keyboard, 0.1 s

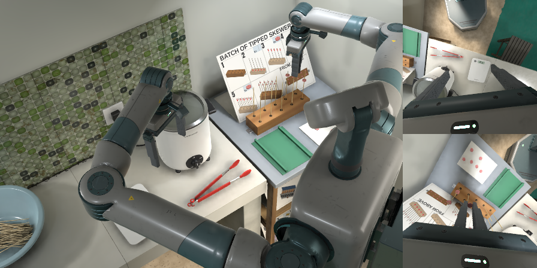R 271 1284 1482, -1 100 -1, -48 -1 -88, 15. L -182 1107 972, 0 100 0, -53 0 -85, 128. Base. Camera 1518, -6 74 68, 100 8 0

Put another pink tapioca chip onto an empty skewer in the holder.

R> a3 f1 w2 x4
